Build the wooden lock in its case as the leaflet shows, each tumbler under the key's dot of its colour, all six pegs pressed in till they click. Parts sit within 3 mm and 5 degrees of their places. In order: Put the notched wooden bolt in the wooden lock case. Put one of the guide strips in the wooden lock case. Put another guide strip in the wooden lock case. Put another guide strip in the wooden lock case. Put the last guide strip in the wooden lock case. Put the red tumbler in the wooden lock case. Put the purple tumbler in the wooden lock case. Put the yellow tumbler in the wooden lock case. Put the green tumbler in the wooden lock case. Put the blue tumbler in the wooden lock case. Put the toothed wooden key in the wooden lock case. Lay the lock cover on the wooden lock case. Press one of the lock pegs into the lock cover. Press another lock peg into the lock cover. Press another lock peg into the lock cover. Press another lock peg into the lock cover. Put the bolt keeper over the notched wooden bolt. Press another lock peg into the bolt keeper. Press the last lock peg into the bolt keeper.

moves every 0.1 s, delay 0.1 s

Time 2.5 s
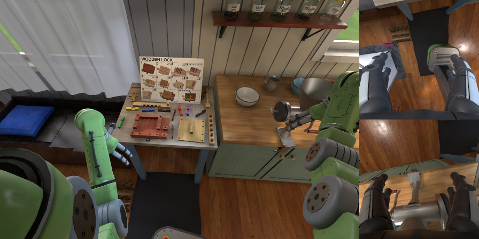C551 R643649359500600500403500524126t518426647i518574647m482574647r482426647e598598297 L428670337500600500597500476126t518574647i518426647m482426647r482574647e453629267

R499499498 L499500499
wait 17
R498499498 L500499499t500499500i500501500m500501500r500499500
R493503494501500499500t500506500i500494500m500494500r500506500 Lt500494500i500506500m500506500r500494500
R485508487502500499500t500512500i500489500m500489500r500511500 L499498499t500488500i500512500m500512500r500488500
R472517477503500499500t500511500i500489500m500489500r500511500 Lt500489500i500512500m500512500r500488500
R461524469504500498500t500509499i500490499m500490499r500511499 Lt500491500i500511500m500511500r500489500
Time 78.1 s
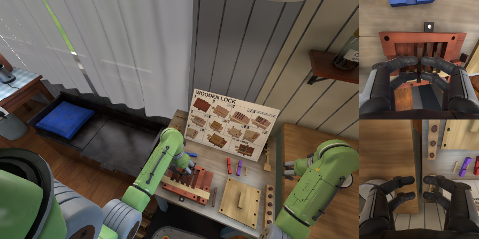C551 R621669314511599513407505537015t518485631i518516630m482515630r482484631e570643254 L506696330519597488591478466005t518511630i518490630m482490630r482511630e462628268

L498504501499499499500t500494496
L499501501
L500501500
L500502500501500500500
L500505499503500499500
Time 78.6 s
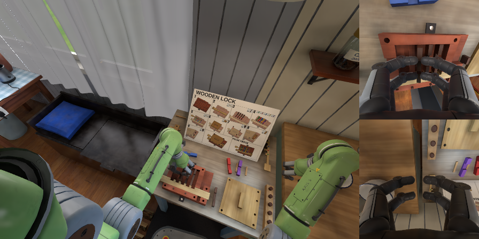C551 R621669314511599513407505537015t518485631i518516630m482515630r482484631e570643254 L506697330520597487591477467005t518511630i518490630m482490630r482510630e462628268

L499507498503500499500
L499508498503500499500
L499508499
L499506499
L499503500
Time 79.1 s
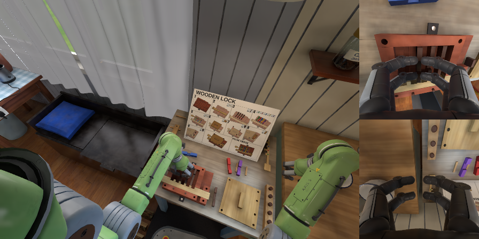C551 R621669314511599513407505537015t518485631i518516630m482515630r482484631e570643254 L506701330521597491591477466005t518511630i518490630m482490630r482510630e461630266

hold
L498500499
L497500500
hold
L499500499501500502500
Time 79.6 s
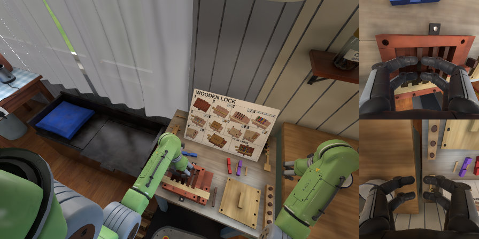C551 R621669314511599513407505537015t518485631i518516630m482515630r482484631e570643254 L506702331521597491591477466005t518510630i518490630m482490631r482510630e461630266

L500501499502500504500
L502501498503500509500
L503501498505500512500
L502500498504500508500
hold
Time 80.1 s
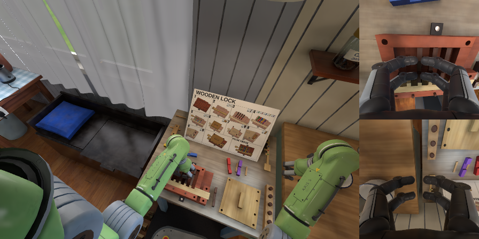C551 R621669314511599513407505537015t518485631i518516630m482515630r482484631e570643254 L506703330508600497593492465005t518510630i518490630m482490631r482510630e462630267

hold
hold
hold
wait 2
R492502503t500499500m500501501 Lt500497498i500505497m500505497r500495497
R482505507499500501500 Lt500500499i500501500m500501500r500499500
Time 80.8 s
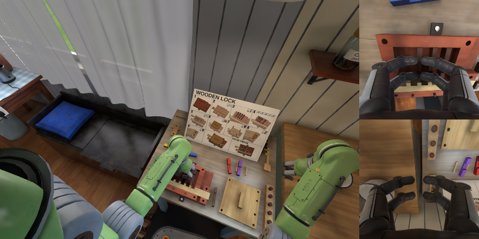C551 R621669315511599513407505537015t518485631i518516630m482515630r482484631e570643254 L506703330507600497593492465005t518510630i518490630m482490631r482510631e462630266

R467510514497500503500m500501500 Lt500501500i500499500m500499500r500501500
R454514520495500504500 Lt500502500i500498500m500498500r500502500
R446517521495500504500 Lt500503500i500497500m500497500r500503500
R442518518496500505500 Lt500504500i500495500m500495500r500505500
R440518511497499505500 Lt500503501
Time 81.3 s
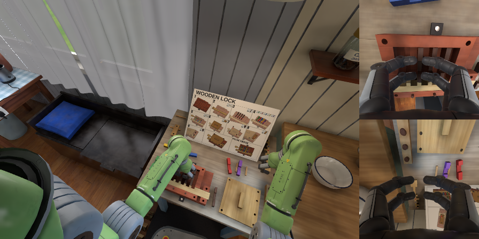C551 R599677324506600506407503537016t518484631i518516630m482516630r482484631e564643256 L506703330507600497593492465009t518513630i518488630m482488631r482512631e462630266

R439519505497499505500
R439519498498500505500 Lm500499500r500501500
R441519491499500505500 L500498499
R442519485501500506500 L500491499501500503500
R445519480501500505500 L497483501502500505500
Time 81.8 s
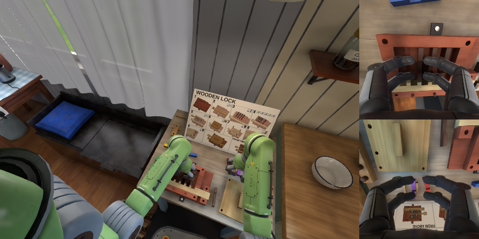C551 R563689323497600502407496536016t518484631i518516630m482516630r482484631e555647248 L507701330505600498593494465015t518515631i518484630m482484631r482516631e463630266

R454518480501499504500 L484477509502500505500
R466517484502499504500e498501486 L469474520501500504500e499497505
R481516490e499499485 L459475528
R492513496 L453477531
R498507499 L450478532
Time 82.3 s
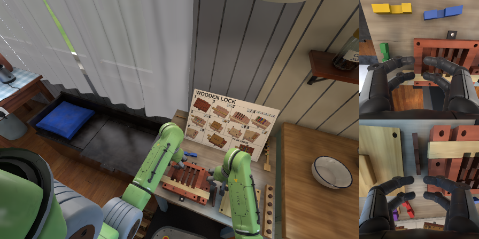C551 R548698316493600503407492535016t518484631i518516630m482516630r482484631e553648239 L492690340501600500594499465015t518515631i518484630m482484631r482516631e462628269

L450479532
L451478532503500501500
L453479529506500501500
Re500500499 L459481524509500501500e493504507
L466485519511500501500
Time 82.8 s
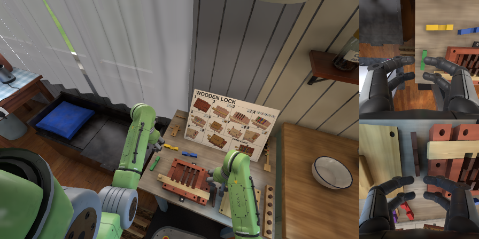C551 R547699316492600503407491535016t518484631i518516630m482516630r482484631e553648237 L466679357501600505594501465015t518515631i518484630m482484631r482516631e460625277

L477490513509500501500
L487494507507500501500
L495496503
hold
hold
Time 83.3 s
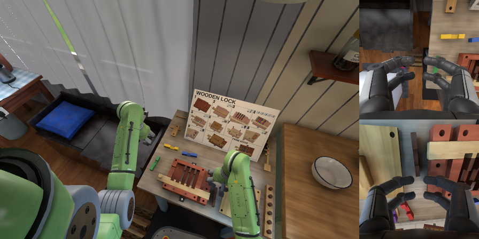C551 R547699316492600503407491535016t518484631i518516630m482516630r482484631e553648238 L458675363500599517594506465015t518515631i518484630m482484631r482516631e458627276

L500500499
hold
hold
R501500499
hold
R501500499
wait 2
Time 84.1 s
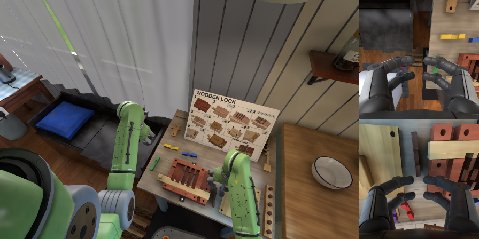C551 R548699316492600503407491535016t518484631i518516630m482516630r482484631e553648238 L457675363500599517594506465015t518515631i518484630m482484631r482516631e458627276

R500507499
R500514499499501500500
R500515499
R500512499
R500506499501500501500
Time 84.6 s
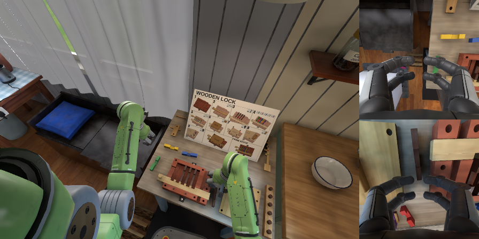C551 R548705316492600502407492536016t518484631i518516630m482516630r482484631e553648238 L457675363500599517594506465015t518515631i518484630m482484631r482516631e458627276

hold
hold
Rt500503500i500498500m500497500r500503500
R500500499t500506500i500495500m500495500r500505500
Rr500505500
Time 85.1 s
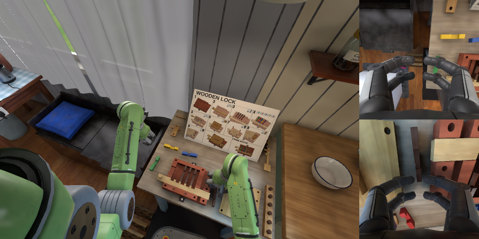C551 R548706316491600503407491536014t518485631i518515630m482515630r482486631e553648237 L457675363500599517594506465015t518515631i518484630m482484631r482516631e458627276

Rt500504500i500495500m500495500r500505500
Rt500503500i500498500m500495500r500505500
Rt500498500i500501500m500495500r500505500
Rt500498499m500495500r500505500
Rt500501499i500498499m500499499r500501499
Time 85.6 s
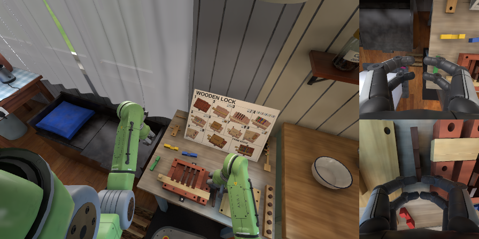C551 R548706316491600503407491536007t518489631i518512631m482508631r482493631e553648237 L457675363500599517594506465015t518515631i518484630m482484631r482516631e458627276

Rt500505498i500494498m500497498r500504497
Rt500506498i500492497m500495496r500505496
R500499500t500504498i500494497m500496497r500504497
R502498504i500494497r500504498
R504497509500501499500r500504498
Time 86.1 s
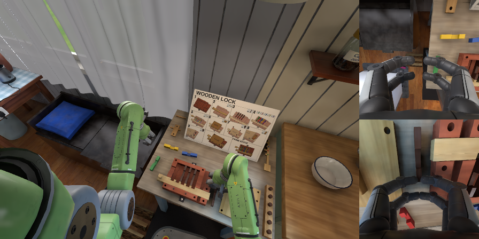C551 R548706316491600503407491536005t518490631i518511630m482506629r482494630e553648237 L457675363500599517594506465015t518515631i518484630m482484631r482516631e458627276

R507497516500502498500t500504498i500493497m500495498
R508499520499503498500t500505497i500492496m500494497r500506497
R509499521499504498500
R509499520499504498500t500506496i500491495m500493496r500507496
R507500515500503498500
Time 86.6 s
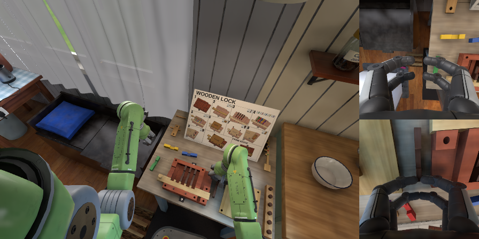C551 R552705326495600502409494541004t518490631i518511631m482506629r482494630e554647247 L457675363500599517594506465015t518515631i518484630m482484631r482516631e458627276

R504501509
R502500504
Rt500505497i500493496m500495497r500506497
R500500499t500502499i500497499m500498499r500502499
Rt500499500i500501500m500501500r500499500
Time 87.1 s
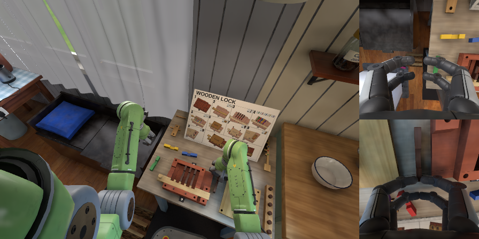C551 R554705330496600502410496543004t518490631i518511631m482506629r482494630e554647252 L457675362500599517594506465015t518515631i518484630m482484631r482516631e458627276

Rt500498500
Rt500497500i500503500m500502500r500498500
Rt500497500i500503500m500502500r500497500
Rt500495500i500506500m500507500r500493500
Ri500503500r500492500
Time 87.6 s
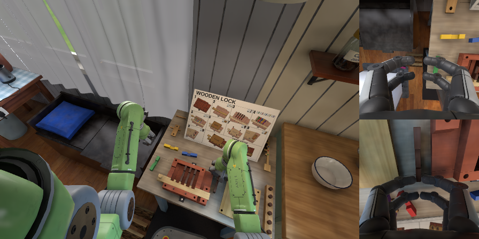C551 R553705330496600502410496542010t518487631i518513631m482509630r482491630e554647252 L457675362500599517594506465015t518515631i518484630m482484631r482516631e458627276

Rm500506501
hold
R500498499
R500493499
R500488497
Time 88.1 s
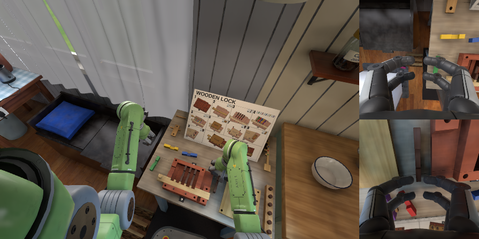C551 R553705330496600502410496543016t518483631i518516631m482515631r482484630e554647252 L457675362500599517594506465015t518515631i518484630m482484631r482516631e458627276

R496487489499498499500
R492489480499496498500
R491493475499496498500
R491496475499497498500
R493498481499497499500
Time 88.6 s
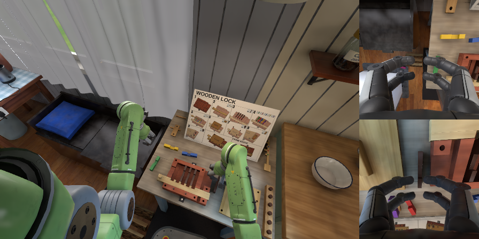C551 R550700322499600501408499538016t518483631i518516631m482515631r482484630e553647246 L457675362500599517594506465015t518515631i518484630m482484631r482516631e458627276

R496499488499498499500
R498499494
hold
hold
hold
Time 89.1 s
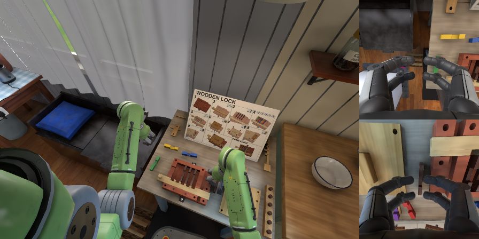C551 R549699317500600500407500536016t518483631i518516631m482515631r482484630e553648241 L457675363500599517594506465015t518515631i518484630m482484631r482516631e458627276

hold
hold
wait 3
R498507501500504500500
R497514502501507500500
R498515501501505500500
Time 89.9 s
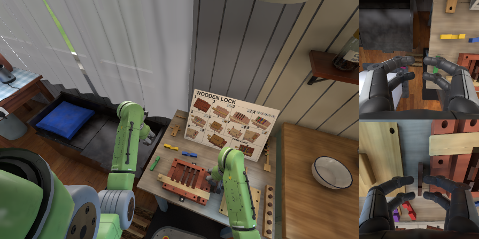C551 R548701318500600500408500540016t518483631i518516631m482515631r482484630e553648241 L457675363500599517594506465015t518515631i518484630m482484631r482516631e458627276

R499512500t500504500i500497500m500497500r500502501
R500507499t500506500i500495500m500495500r500504501
Ri500495500m500495500r500505500
Rt500504500i500495500m500495500r500505500
Rt500501500i500495500m500495500r500505500
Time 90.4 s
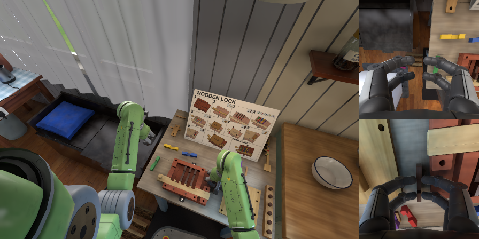C551 R548706318500600500409500542007t518489631i518512631m482511631r482488631e553648241 L457675363500599517594506465015t518515631i518484630m482484631r482516631e458627276

Rt500500499i500498499m500498499r500502499
Rt500502497i500494496m500495496r500506496
Rt500505496i500491494m500491494r500509494
R500499499t500504498i500494496m500494496r500507496
R500493499t500503499
R499483499t500504498m500493496
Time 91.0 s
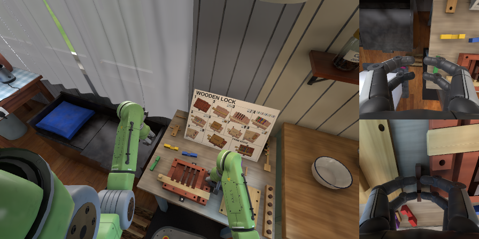C551 R548706318500600500409500542005t518489630i518510630m482510630r482489631e553648241 L457675363500599517594506465015t518515631i518484630m482484631r482516631e458627276

R494470501499500500500i500493496r500508495
R485463503498500499500t500505497i500492496m500492495r500509495
R467474509497499496500i500492495m500491495r500510494
R450490515496498495500
R442498518495497494500
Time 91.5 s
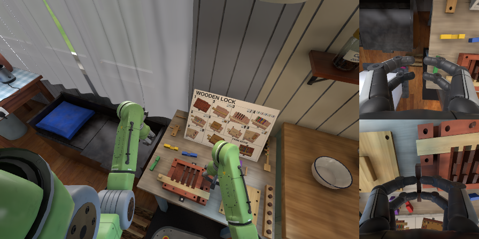C551 R540692320503600498409503542004t518489630i518510630m482510630r482489630e551647247 L457675363500599517594506465015t518515631i518484630m482484631r482516631e457627276

R441499518496497494500
R442499516496497495500
R445499515496498495500
R455501512497498496500
R466505509498498498500
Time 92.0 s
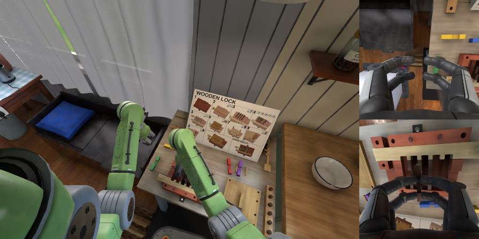C551 R508692330516598490409519536005t518489630i518510630m482510630r482489630e533637270 L458675362500599517594506465015t518515631i518484630m482484631r482516631e458627275

R481508505
R493509501
R500506499
hold
R501500499
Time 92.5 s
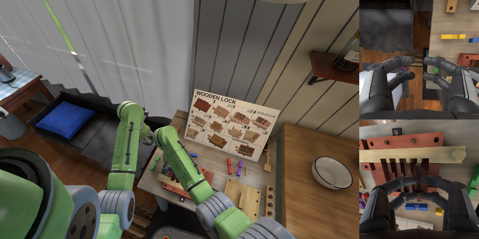C551 R500696332518598488408521534005t518489630i518510630m482510630r482489630e530635273 L458675362500599517594506465015t518515631i518484630m482484631r482516631e458627275

hold
hold
hold
hold
hold
